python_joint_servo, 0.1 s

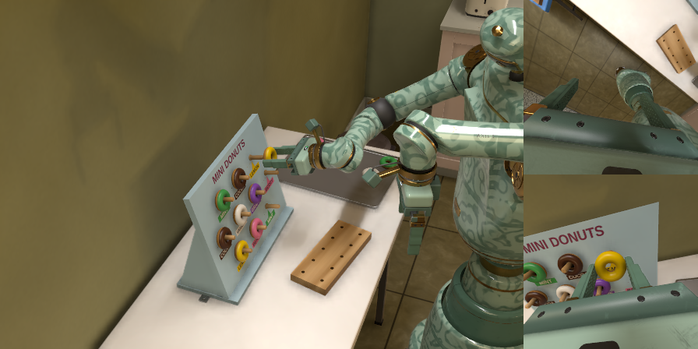R joints 63 12 -70 92 20 -116 118, 636 -92 264, 90 -35 -27, -36 -93 0, 50. L joints 11 133 6 113 164 -98 51, 359 386 434, 0 0 -100, 0 -100 0, 110. Torso joints 326. Base. Camera 580 1348 1279, 5 -80 -60, -100 -3 -4
right.servo_j([1.106, 0.211, -1.216, 1.604, 0.349, -2.021, 2.056])
right.gripper.move(0.050)
left.servo_j([0.193, 2.326, 0.101, 1.969, 2.857, -1.719, 0.883])
left.gripper.move(0.110)
torso.move(0.326)
base.move(0.000, 0.000, 0.000)

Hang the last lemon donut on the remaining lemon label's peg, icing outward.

right.servo_j([1.114, 0.212, -1.219, 1.588, 0.347, -2.002, 2.052])
left.servo_j([0.192, 2.326, 0.101, 1.968, 2.857, -1.719, 0.883])
